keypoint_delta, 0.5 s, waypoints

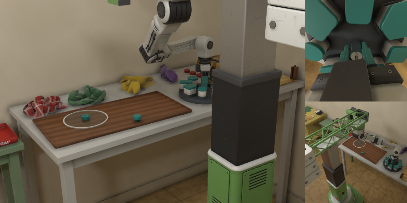R 253 753 2132, 0 100 0, -2 0 100, 31. Base. Camera 810, -1 37 93, 100 3 0

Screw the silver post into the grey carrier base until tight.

R499501499494499520508499484 B500500500
